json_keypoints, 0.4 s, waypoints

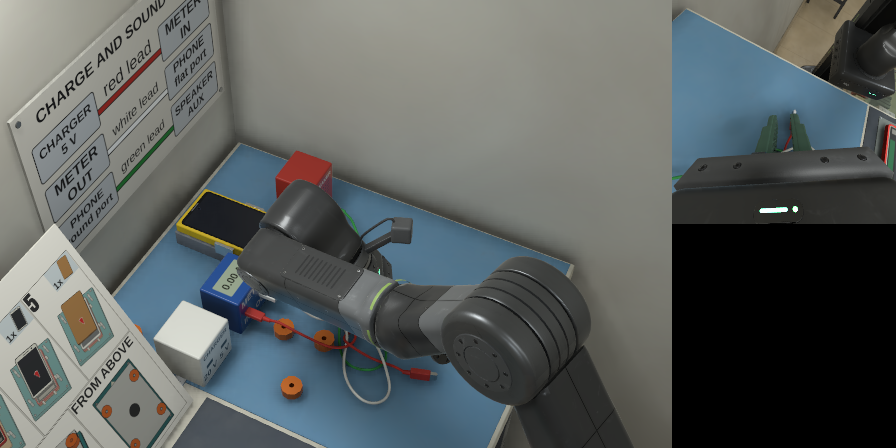R 450 -319 55, -65 1 -76, -30 92 27, 17. Camera 321 405 1089, 20 -63 -75, -95 -31 0
{"arm": {"points": [527.4, -321.2, 145.8, 455.1, -336.5, 49.5, 444.0, -302.5, 59.6]}}

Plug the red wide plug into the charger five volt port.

{"arm": {"points": [517.2, -337.7, 135.9, 442.6, -337.9, 40.1, 437.7, -302.8, 51.0]}}
